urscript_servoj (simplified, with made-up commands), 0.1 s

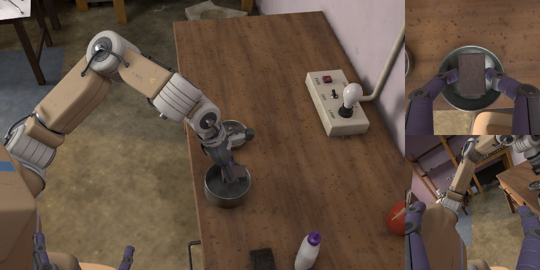R joints 99 34 -34 125 -44 23 -134, 325 1 292, -19 98 -5, 86 14 -48, 126, tips 0 -74 146, 0 74 147. L joints 155 31 -120 88 -77 19 -117, 566 316 85, 34 6 -94, 18 -98 0, 31, tips 0 24 146, 0 -24 146. Torso joints 68. Camera 538 -270 910, -5 65 -76, 100 8 0
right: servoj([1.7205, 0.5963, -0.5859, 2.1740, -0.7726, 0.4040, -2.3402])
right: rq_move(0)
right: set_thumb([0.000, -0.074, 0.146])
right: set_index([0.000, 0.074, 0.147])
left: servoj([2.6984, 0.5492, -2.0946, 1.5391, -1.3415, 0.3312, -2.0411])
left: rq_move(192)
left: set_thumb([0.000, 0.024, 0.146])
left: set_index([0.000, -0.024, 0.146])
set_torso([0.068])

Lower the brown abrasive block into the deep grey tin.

left: servoj([2.7016, 0.5561, -2.0964, 1.5455, -1.3483, 0.3374, -2.0456])
left: rq_move(221)
left: set_thumb([0.000, 0.011, 0.142])
left: set_index([0.000, -0.006, 0.140])
